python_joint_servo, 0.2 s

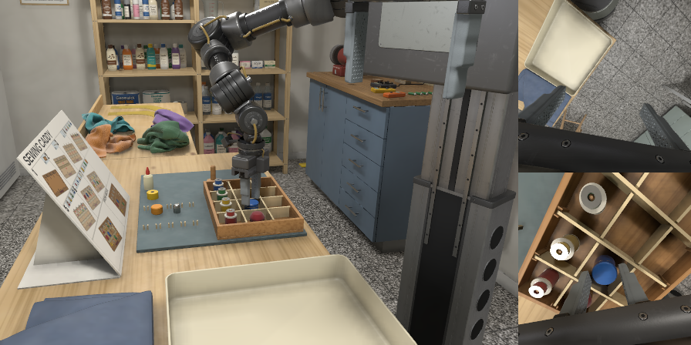R joints 61 54 -105 123 -64 -35 39, 309 -328 62, 0 0 -100, -91 -41 0, 42. L joints 127 27 -119 98 -75 30 156, 538 245 446, 0 0 -100, 0 100 0, 110. Torso joints 877. Base. Camera 928 524 505, -57 -75 -34, -80 60 1
right.servo_j([1.063, 0.940, -1.839, 2.139, -1.116, -0.607, 0.672])
right.gripper.move(0.042)
left.servo_j([2.208, 0.479, -2.083, 1.705, -1.309, 0.528, 2.720])
left.gripper.move(0.110)
torso.move(0.877)
base.move(0.000, 0.000, 0.000)

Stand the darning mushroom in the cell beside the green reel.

right.servo_j([1.106, 1.050, -1.823, 2.200, -1.141, -0.562, 0.631])
left.servo_j([2.209, 0.478, -2.082, 1.707, -1.309, 0.528, 2.724])
